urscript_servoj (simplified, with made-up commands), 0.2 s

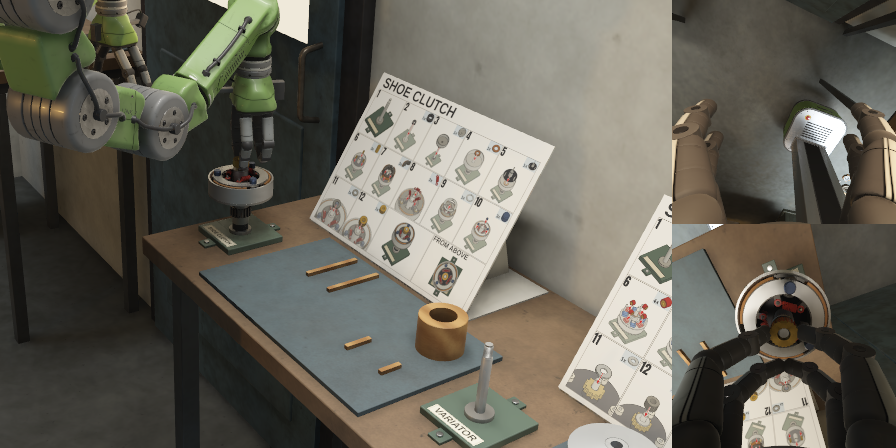R joints -28 14 41 61 115 154 71, 516 39 151, 1 1 -100, 31 95 1, 22, tips 18 -18 146, 18 19 146, -18 6 142, -18 -6 142. L joints 34 -10 76 48 63 -151 139, 441 439 168, 0 0 -100, 34 -94 0, 126, tips 18 74 147, 18 -74 147, -18 -74 147, -18 74 147. Torso joints 794. Base. Camera -272 -1279 762, 54 72 -43, 82 -57 5
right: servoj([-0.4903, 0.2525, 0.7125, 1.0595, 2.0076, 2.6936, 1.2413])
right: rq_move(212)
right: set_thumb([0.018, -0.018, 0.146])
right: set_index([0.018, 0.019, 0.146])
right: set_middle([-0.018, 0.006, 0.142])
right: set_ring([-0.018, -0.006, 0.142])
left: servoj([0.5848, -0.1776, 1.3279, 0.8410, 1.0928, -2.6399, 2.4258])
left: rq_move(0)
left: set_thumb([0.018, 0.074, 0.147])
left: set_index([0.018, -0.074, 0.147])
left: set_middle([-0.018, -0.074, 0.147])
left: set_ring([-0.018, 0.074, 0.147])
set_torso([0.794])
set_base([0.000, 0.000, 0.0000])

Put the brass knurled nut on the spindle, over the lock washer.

right: servoj([-0.4856, 0.2306, 0.6904, 1.1232, 1.9546, 2.7394, 1.6927])
right: rq_move(242)
right: set_thumb([0.018, -0.006, 0.142])
right: set_index([0.018, -0.002, 0.138])
right: set_middle([-0.018, -0.001, 0.139])
right: set_ring([-0.018, 0.000, 0.139])
left: servoj([0.5839, -0.1716, 1.3091, 0.8570, 1.0986, -2.6475, 2.4329])
set_torso([0.795])
set_base([0.000, 0.000, 0.0001])
